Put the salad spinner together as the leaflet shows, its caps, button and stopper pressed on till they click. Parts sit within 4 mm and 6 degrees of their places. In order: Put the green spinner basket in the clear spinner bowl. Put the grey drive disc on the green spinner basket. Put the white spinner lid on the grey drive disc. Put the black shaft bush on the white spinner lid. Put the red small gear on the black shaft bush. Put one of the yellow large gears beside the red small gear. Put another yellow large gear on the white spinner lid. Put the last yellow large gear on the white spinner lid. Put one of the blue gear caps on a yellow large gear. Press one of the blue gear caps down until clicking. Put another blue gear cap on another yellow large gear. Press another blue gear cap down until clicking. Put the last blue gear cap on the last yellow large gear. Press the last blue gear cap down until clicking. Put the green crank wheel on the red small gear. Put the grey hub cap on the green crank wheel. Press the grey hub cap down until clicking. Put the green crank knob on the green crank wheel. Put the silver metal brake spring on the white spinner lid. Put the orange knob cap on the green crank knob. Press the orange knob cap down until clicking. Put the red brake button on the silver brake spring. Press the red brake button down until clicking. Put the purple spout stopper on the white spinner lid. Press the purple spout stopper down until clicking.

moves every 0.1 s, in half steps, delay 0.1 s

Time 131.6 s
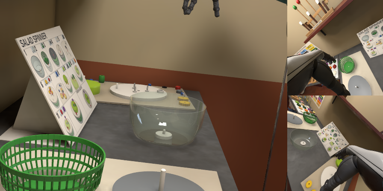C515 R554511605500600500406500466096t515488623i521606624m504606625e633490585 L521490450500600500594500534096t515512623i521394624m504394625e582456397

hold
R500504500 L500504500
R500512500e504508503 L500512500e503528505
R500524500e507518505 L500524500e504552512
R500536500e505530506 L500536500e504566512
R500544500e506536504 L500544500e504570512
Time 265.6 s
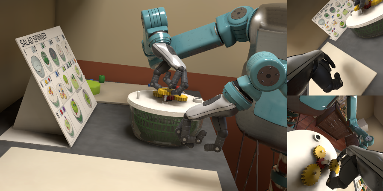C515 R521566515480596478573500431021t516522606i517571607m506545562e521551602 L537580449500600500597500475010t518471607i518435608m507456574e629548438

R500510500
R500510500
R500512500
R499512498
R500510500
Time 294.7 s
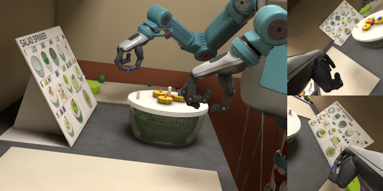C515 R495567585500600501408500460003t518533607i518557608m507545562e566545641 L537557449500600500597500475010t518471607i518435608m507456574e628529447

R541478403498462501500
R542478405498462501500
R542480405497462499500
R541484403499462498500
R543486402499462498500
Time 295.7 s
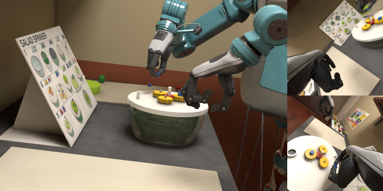C515 R517560536500600500453500412003t518533607i519557608m507545562e540542621 L537557449500600500597500475010t518471607i518435608m507456574e628529447

R508524480497472499500
R504516494497482499500
hold
hold
hold
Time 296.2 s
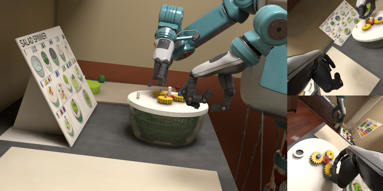C515 R519564530500600500472500404003t518533607i520557608m507545562e540543618 L537557449500600500597500475010t518471607i518435608m507456574e628529447

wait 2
R499504498
R499508498
R500510500
R500510500
R500508500
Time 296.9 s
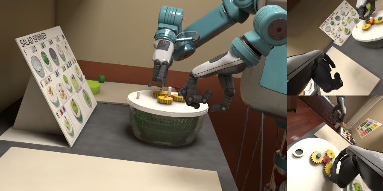C515 R519565530500600500472500404003t518533607i520557608m507545562e540544618 L537557449500600500597500475010t518471607i518435608m507456574e628530447

R500510500
R500510500
R500510500
R500510500
R500510500
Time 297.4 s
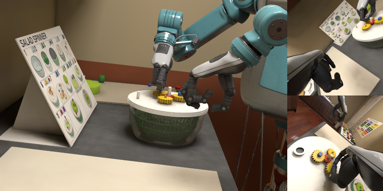C515 R519568530500600500472500404003t518533607i520557608m507545562e541545619 L537557449500600500597500475010t518471607i518435608m507456574e628529447

hold
hold
hold
R500502500t500502499i500497498
Rt501500500i500499500
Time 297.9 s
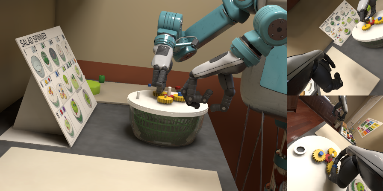C515 R519569530500600500472500404003t518533607i520557608m507545562e542545619 L537557449500600500597500475010t518471607i518435608m507456574e628529447

Rt500499500i500501500
Rt500498500i500502500
R500502500t499497500i500503500
Rt500496501i500503500
Rt499494501i499507500m500499504
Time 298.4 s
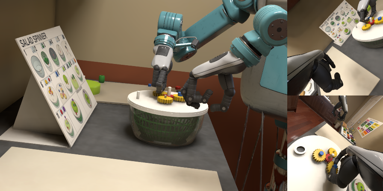C515 R519569530500600500472500404005t518532607i520559608m507545562e542545619 L537557449500600500597500475010t518471607i518435608m507456574e628530447

R500498500t499497500m500498507
R499490498t499499499i498505500m500498508
R498482496m500500506
R498480487m499501505
R498482479
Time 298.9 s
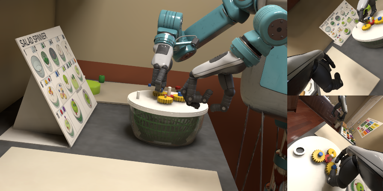C515 R519567530500600500472500404013t517527607i518567608m507543570e541544618 L537557449500600500597500475010t518471607i518435608m507456574e628529447

R497492477
R496502482m500500501
R498510492
R499510498
R500512500
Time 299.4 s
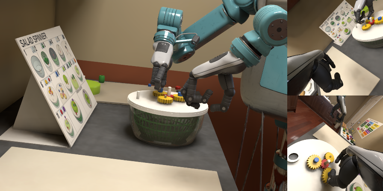C515 R518566525500600500472500404014t517527606i517567608m506544574e539545613 L537557449500600500597500475010t518471607i518435608m507456574e628529447

R500516500
R501522502
R501528502
R501532502t501499502
R500534500
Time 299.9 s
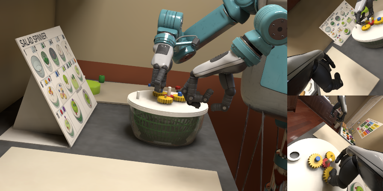C515 R519568526499600499472499404012t516528604i517567608m506544574e540546614 L537557449500600500597500475010t518471607i518435608m507456574e628529447

R499534498
R499532498501500497500t502497505
Rt502497506
Rt502496507
Rt502495508
R498514496
